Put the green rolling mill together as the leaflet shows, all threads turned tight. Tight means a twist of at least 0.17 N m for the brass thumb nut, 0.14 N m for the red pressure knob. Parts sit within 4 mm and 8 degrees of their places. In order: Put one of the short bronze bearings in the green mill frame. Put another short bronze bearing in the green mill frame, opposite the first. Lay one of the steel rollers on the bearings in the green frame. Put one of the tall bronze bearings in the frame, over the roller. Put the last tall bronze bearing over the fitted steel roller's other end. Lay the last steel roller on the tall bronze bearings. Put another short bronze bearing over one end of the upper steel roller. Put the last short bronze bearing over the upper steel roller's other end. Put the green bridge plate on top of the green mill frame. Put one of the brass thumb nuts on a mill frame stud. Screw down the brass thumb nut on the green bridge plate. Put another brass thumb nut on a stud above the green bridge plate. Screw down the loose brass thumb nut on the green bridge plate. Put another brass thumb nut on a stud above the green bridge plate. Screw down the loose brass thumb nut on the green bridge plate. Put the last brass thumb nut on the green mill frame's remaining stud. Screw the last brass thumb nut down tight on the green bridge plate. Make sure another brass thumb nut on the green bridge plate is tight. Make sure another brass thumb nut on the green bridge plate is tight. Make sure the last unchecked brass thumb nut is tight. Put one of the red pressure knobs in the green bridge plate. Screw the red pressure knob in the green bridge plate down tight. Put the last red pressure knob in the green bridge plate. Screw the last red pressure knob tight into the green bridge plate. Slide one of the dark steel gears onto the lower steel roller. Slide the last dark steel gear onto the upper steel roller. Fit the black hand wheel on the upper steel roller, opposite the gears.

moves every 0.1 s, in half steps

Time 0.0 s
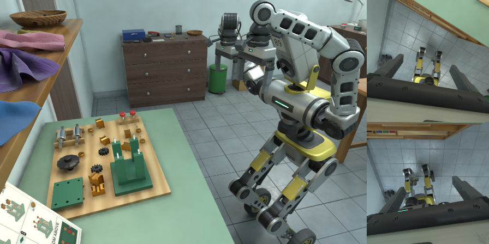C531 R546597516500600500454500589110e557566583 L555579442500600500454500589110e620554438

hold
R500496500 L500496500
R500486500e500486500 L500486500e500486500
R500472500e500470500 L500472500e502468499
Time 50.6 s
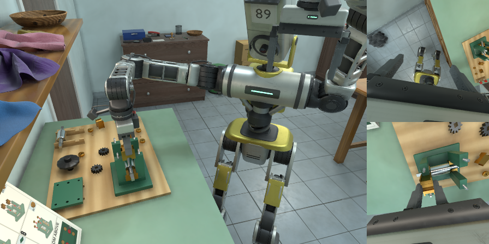C531 R455625417502600501469500595026e451578488 L561547381500600500409500541110e615522419

R500500500
R500518500
R500538500498500501500
R500548500497500499500
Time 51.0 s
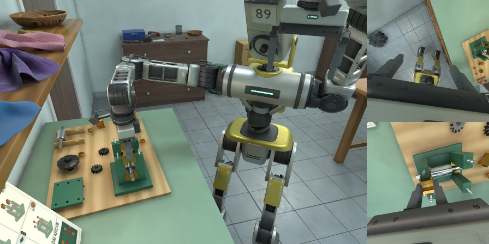C531 R455631416501600500469501595026e450580488 L561547381500600500409500541110e615522419

R500552500
R500548500
R500540500
R500524500
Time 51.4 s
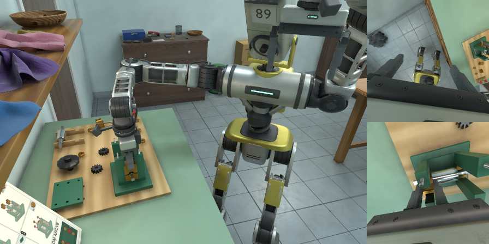C531 R455641416502600499469501595026e450583489 L561547381500600500409500541110e615522419

R500508500
hold
hold
R500502500500500500510
R500502500500500500507
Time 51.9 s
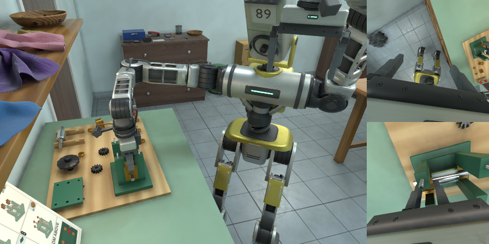C531 R455641416501600499469501595034e450583489 L561547381500600500409500541110e615522419

hold
hold
R500494500
R500474500
R500452500
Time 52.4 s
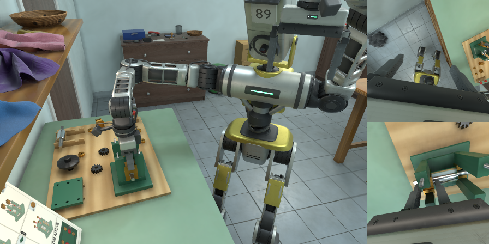C531 R455639417502600499469501595033e450583489 L561547381500600500409500541110e615522419

R498438501500502500500
R494432509500508500500
R476440541500518500500
R456458578502530499510
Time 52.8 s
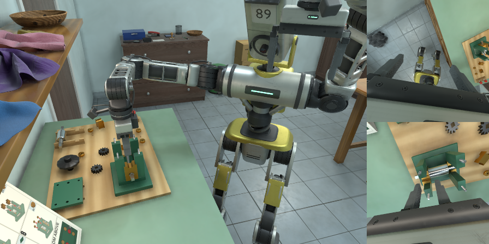C531 R452625420501600499476501597033e450580492 L561547381500600500409500541110e615522419

R442480601502536499500
R437498608503538501500
R437508611503538501500
R438514613500538500500
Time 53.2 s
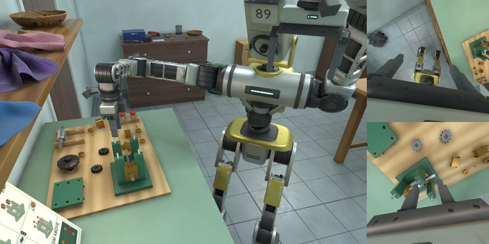C531 R439623444502600500504500600043e453587512 L561547381500600500409500541110e615522419

R436518614500538500500
R438518613503538501500
R437520611503538501500e532536556
R437520611503540501500
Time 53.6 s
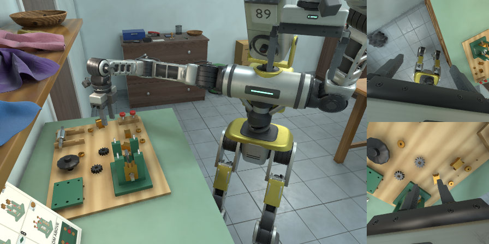C531 R425627469502600499533500594043e459594528 L561547381500600500409500541110e615522419

R438522610503538501500e530516545
R437524611503538501500e529492543
R437526611503538501500e523486533
R437532608501538502500
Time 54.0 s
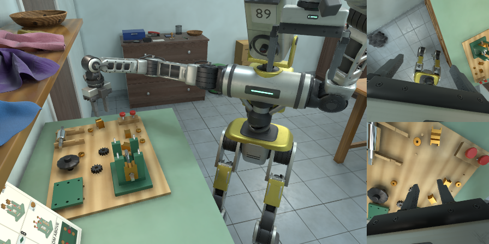C531 R413631491502600500557499582043e465595537 L561547381500600500409500541110e615522419

R440544602501538502500
R447556593503536501500
R465558561501526502500
R482554525502516503500
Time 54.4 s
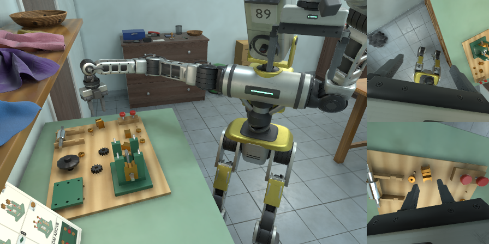C531 R401642513502600500577498563043e467595539 L561547381500600500409500541110e615522419

R494532506
hold
R499500498500500500500
R499500498
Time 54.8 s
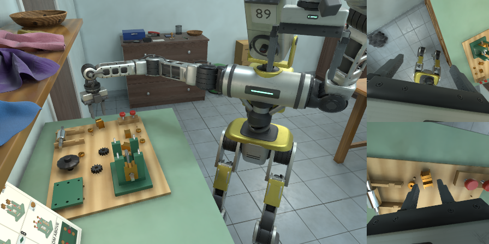C531 R400648514501600501580499560043e467595539 L561547381500600500409500541110e615522419

hold
R500504500
R500516500e503508501
R500530500498500501500e504512502
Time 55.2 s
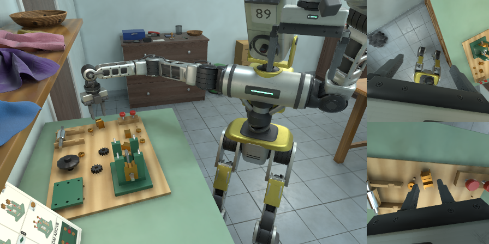C531 R400649514501600501580498560043e467595539 L561547381500600500409500541110e615522419

R499536498
R499534498499502503500
R499520498
R500506500500500500460
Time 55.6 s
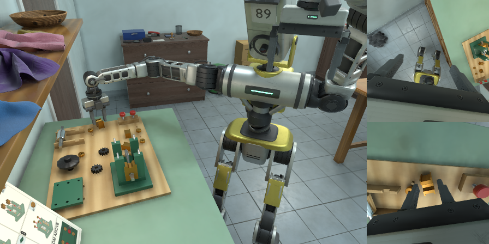C531 R400656514500600500581500559043e467596539 L561547381500600500409500541110e615521419

R500500500500500500460
R500500500500500500474
hold
R500496500
R500474500500496500500
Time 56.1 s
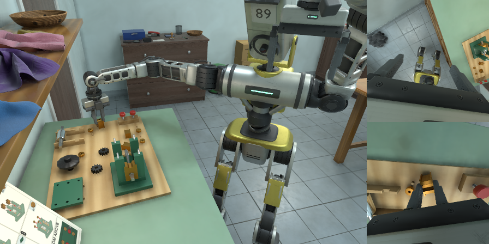C531 R400656514500600500581500559026e467596539 L561547381500600500409500541110e615522419

R500444500500488500500
R500412500500478500500
R499388498500470500500e492490491
R501380497500466500500
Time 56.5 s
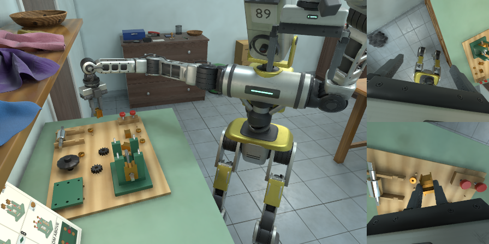C531 R400638514500600500570500571026e466594539 L561547381500600500409500541110e615522419

R504390495500466500500e485472483 Le498500501
R519424477502470499500e494468494 Le499500503
R535458450502474499500e504472502
R552480428500472500500e513472513
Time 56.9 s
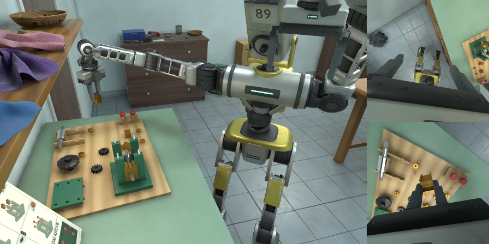C531 R404620508500600501552500585026e465588538 L561547381500600500409500541110e615522419

R567492410499466498500e517466516
R573498401499464498500e508464505
R575500400499464498500e500476496
R575500400497464499500e488496484
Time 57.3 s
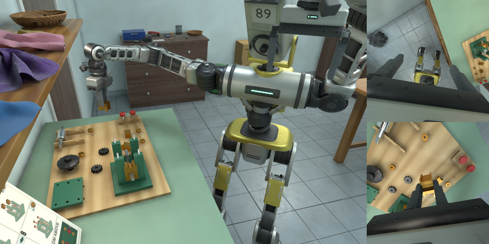C531 R419620488500600501527499596026e467582539 L561547381500600500409500541110e615521419

R574500399497464499500e475512471
R574498399499464498500
R574498399499464498500
R566500397500464500500
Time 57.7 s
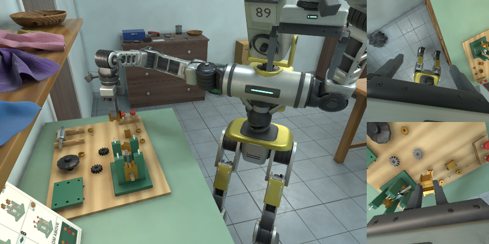C531 R436620466500600500500500600026e460584530 L561547381500600500409500541110e616521419

R557498393500464500500
R545498393499466498500
R536500401497470499500
R521508431498480501500
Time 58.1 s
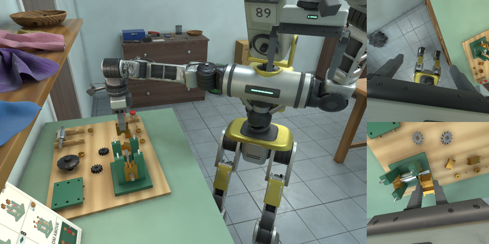C531 R445620445500600500477500597026e452590510 L561547381500600500409500541110e616521419

R511514465500488500500
R504510488
R501502497
hold
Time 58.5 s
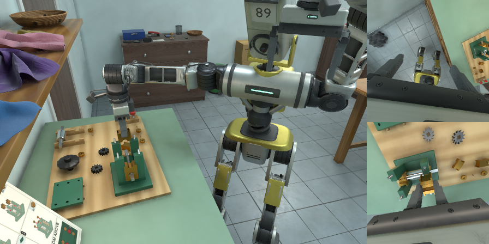C531 R448622438501600500469500595026e451592505 L561547381500600500409500541110e616521419

hold
hold
R501500502498500501500
R503504501
R501508502
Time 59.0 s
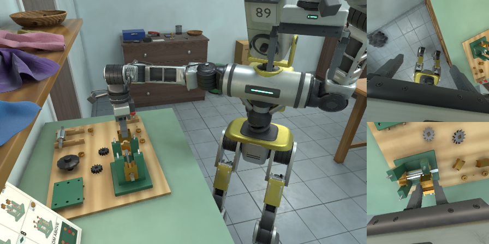C531 R448622438500600499469501595026e451592506 L561547381500600500409500541110e616521419

R501508502
R500508500
R500506500
hold
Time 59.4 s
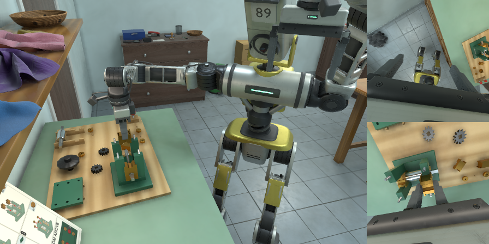C531 R448625438500600499469500595026e451592507 L561547381500600500409500541110e616521419

hold
hold
R502518499
R502540499
R501550502
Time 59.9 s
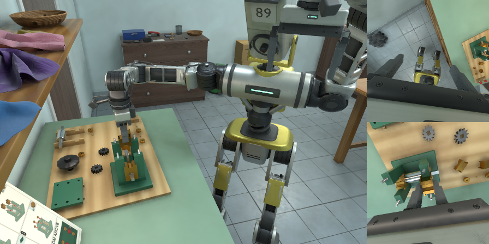C531 R448629438500600500469500595026e451592508 L561547381500600500409500541110e616521419

R501550502
R502548499
R502540499
R501522502
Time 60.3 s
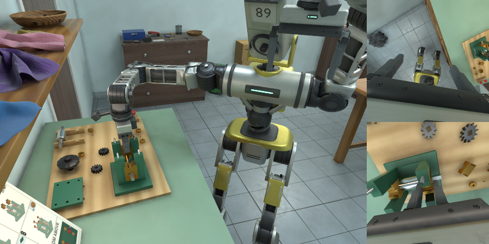C531 R448639438500600500469500595026e452593509 L561547381500600500409500541110e616521419

R501506502
hold
hold
R502500499500500500510
R502500499500500500507
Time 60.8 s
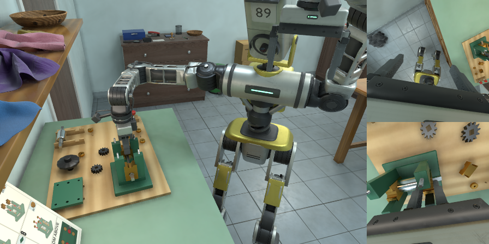C531 R448641438500600499469501595026e452593510 L561547381500600500409500541110e616521419

hold
hold
R500486500
R500464500
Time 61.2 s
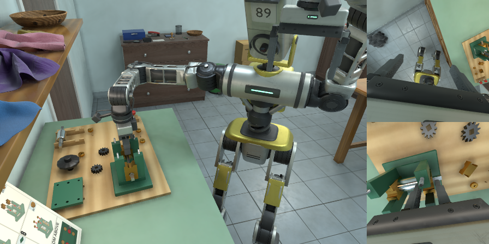C531 R448640438500600499469500595033e452593510 L561547381500600500409500541110e616521419

R500444500500502500500
R498434501500504500500
R483430510499516503500
R456428524499534505500
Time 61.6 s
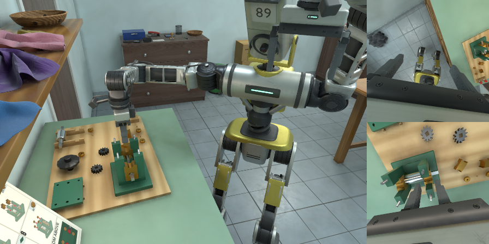C531 R447626439499600499474501597033e451592508 L561547381500600500409500541110e616521419

R429440541497548507520
R405464556495554508500
R393488563495556508500
R390504565492556507500
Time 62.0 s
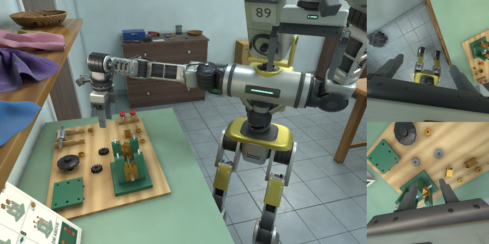C531 R427617450493600497514504599053e453589514 L561547381500600500409500541110e616521419

R390518565492554507500
R391530564491554508500
R392538561491556508500e507502515
R394546560491556508500e502506503
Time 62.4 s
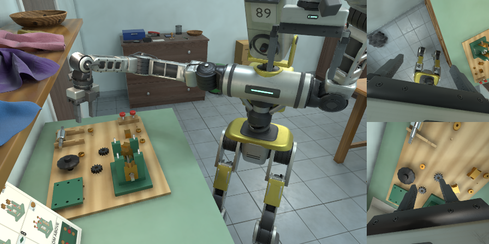C531 R403622464487599495553512584053e455588520 L561547381500600500409500541110e615521419

R397556558489554509500
R401562556488554507500
R404566554488554507500
R406570550485554507500
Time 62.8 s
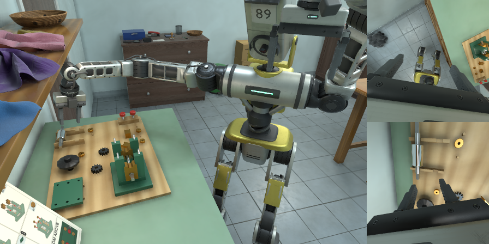C531 R384633475481598493579519558053e454590517 L561547381500600500409500541110e615522419

R422564538487544506500
R451556520493526504500
R475538506498512504500
R489518502
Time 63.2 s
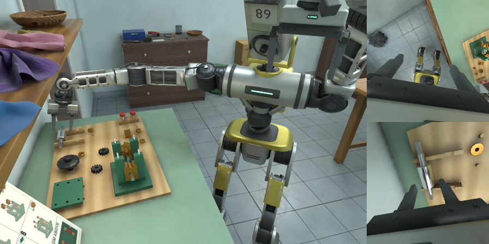C531 R369647483476597491592525531053e452595508 L561547381500600500409500541110e615522419

R497504499501502502500
Re499494503
hold
hold
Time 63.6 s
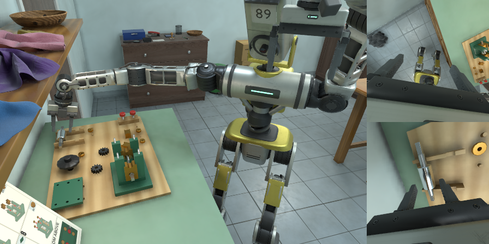C531 R369647483475597492592526530053e452594508 L561547381500600500409500541110e615522419

hold
R495520499
R489540497
R485548495
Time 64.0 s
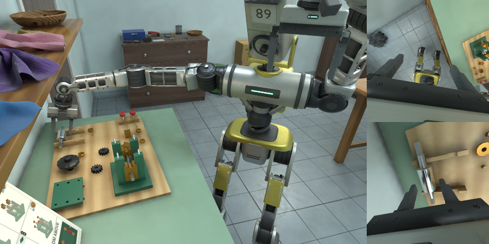C531 R368652482475597492592526531053e451596505 L561547381500600500409500541110e615522419

R488542496
R493524497
R498506501500498500460
R498500501500500500460
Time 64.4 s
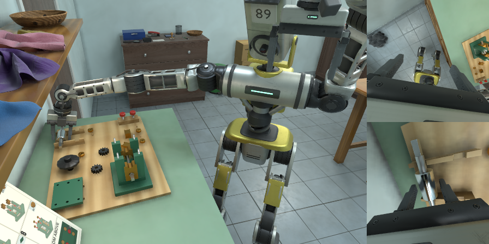C531 R366658482476597491592526531053e450598499 L561547381500600500409500541110e615522419

R500500500500500500460
R500500500501500502490
R500496500501500502490
R503474498500500500490
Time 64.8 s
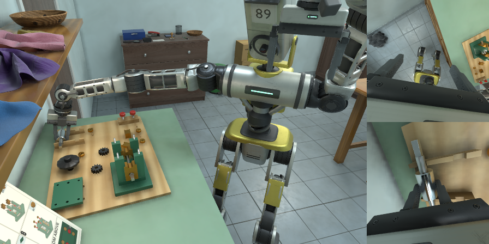C531 R366658482475596491591526531036e450598500 L561547381500600500409500541110e615522419

R508446493501500502500
R521430485499500505500
R538426477
R550428470498500504500
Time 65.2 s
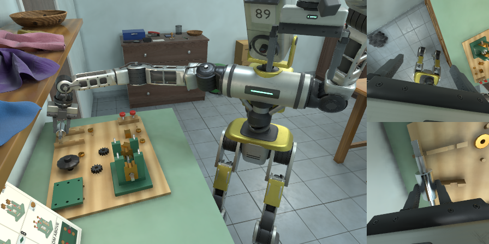C531 R370647479474596491591528531036e452593511 L561547381500600500409500541110e615522419

R563428457497500507500
R582426446495500508500
R592428439495500508500
R594434438498500508500
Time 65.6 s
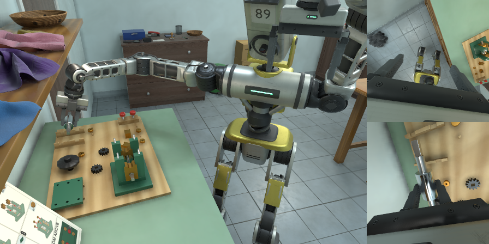C531 R385632469469594489590533530036e457587523 L561547381500600500409500541110e615522419

R594442436497500507500
R598446434495500508500
R599452432495500508500
R601460431498500508500
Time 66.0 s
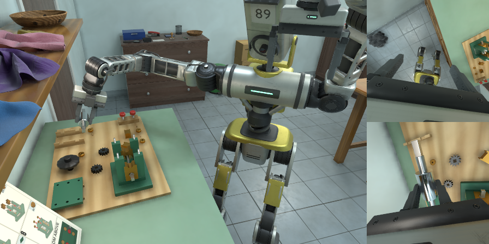C531 R409620454463592487587539529036e457586525 L561547381500600500409500541110e615522419

R603470430498500508500
R603476428495500508500
R605484427495500508500
R603494428497500507500e475520421 Le502500499
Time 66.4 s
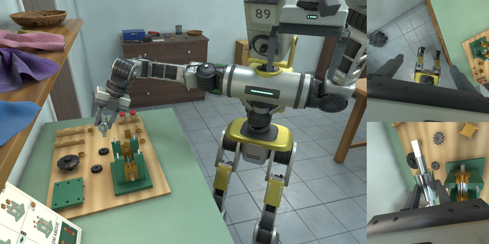C531 R432616438457589486585545528036e453590514 L561547381500600500409500541110e615522419

R599512432497500507500
R587526440497500507500
R559542462499500505500
R527544483498500504500
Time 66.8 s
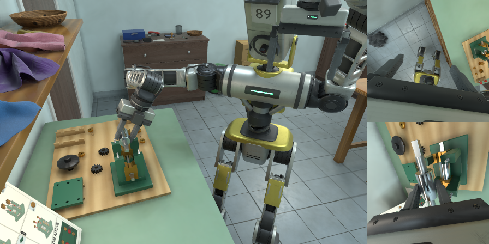C531 R450622426453587485583549527036e450595499 L561547381500600500409500541110e615522419

R507526496
hold
hold
R503494501
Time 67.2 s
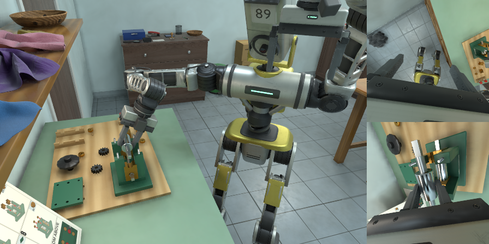C531 R451626425453587484583550527036e450596499 L561547381500600500409500541110e615522419

R503498501501500502500
R503514501
R503532501
R503542501
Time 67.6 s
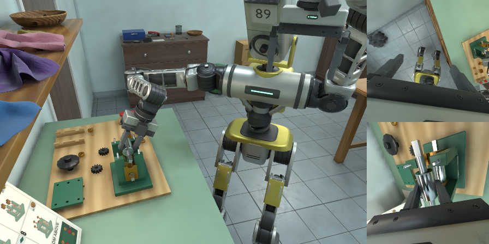C531 R451631425453587484582550527036e450596499 L561547381500600500409500541110e615522419

R503544501
R500536500
R500526500
R503512501
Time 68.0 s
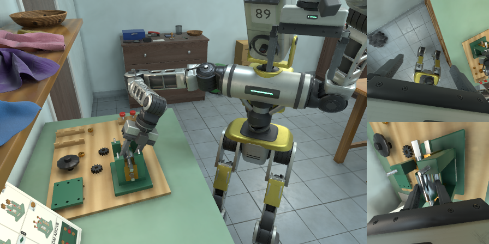C531 R451640425452587484582550527036e451598500 L561547381500600500409500541110e615522419

hold
hold
R503498501500502500510
hold
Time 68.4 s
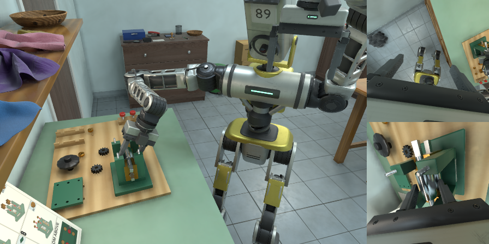C531 R451639425452586484582550527046e451598500 L561547381500600500409500541110e615522419

hold
hold
R498498501
R500476500
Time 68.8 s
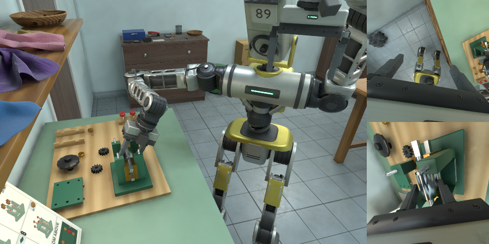C531 R451639425452587485582550527046e451598500 L561547381500600500409500541110e615522419

R501452502502498499500
R500428507510486494500
R497412518519474489497
R492422545523466484500
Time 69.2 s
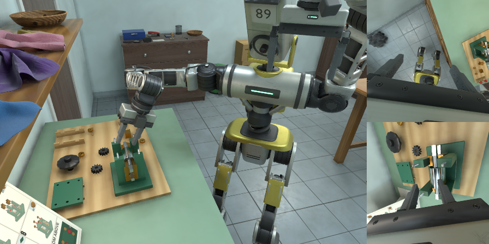C531 R451622428460591487580542542043e450595500 L561547381500600500409500541110e615522419

R483448571525462483500
R474492596524458481500
R472534608523454479500
R475564604520450476500
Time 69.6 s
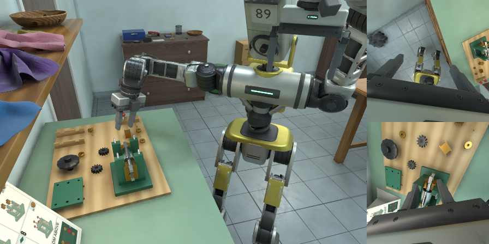C531 R445623450478597493565520573043e455588520 L561547381500600500409500541110e615522419

R477582593518450475500e550466589
R481594584516450476500e541478564
R484594573512452477500
R490580548508466483500
